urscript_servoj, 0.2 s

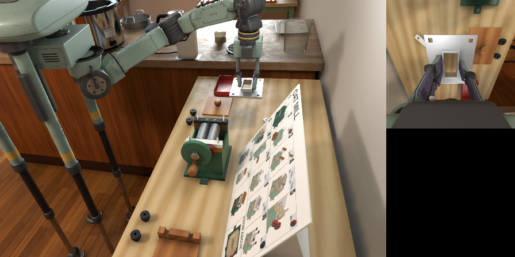R joints -38 108 74 77 -104 -109 53, 783 -28 173, 0 0 -100, -99 12 0, 35. Torso joints 618. Base. Camera 750 -908 645, -15 79 -60, 99 12 -9
servoj([-0.6582, 1.8764, 1.2946, 1.3368, -1.8227, -1.9004, 0.9302])
rq_move(180)
set_torso([0.618])
set_base([0.000, 0.000, 0.0000])

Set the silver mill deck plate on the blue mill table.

servoj([-0.6894, 1.8364, 1.3331, 1.2546, -1.7567, -1.8739, 1.0682])
rq_move(206)
